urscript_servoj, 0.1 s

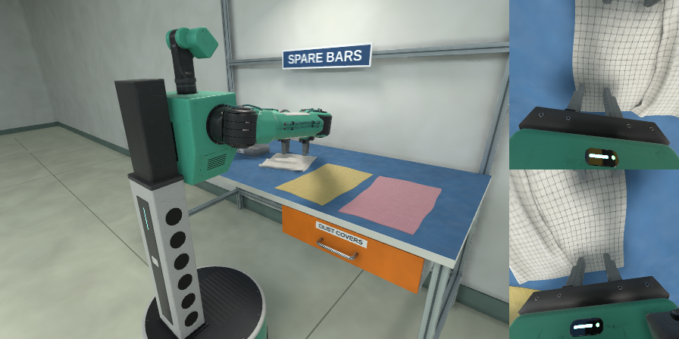R joints 82 9 -89 53 84 -85 -63, 748 -49 843, 0 1 -100, 96 29 0, 36. L joints 80 14 -87 58 82 -85 -36, 739 87 829, -1 0 -100, -99 -17 1, 36. Torso joints 581. Base. Camera -522 -899 1332, 66 66 -36, 69 -72 -5
servoj([1.4328, 0.1616, -1.5456, 0.9321, 1.4619, -1.4805, -1.0932]) # right
rq_move(171) # right
servoj([1.3999, 0.2472, -1.5250, 1.0162, 1.4259, -1.4914, -0.6286]) # left
rq_move(171) # left
set_torso([0.581])
set_base([0.000, 0.000, 0.0000])

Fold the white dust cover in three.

servoj([1.4321, 0.0936, -1.5390, 0.8030, 1.4599, -1.4762, -1.1544]) # right
servoj([1.3975, 0.2619, -1.5162, 1.0244, 1.4224, -1.4970, -0.5445]) # left
set_base([0.000, 0.000, 0.0001])
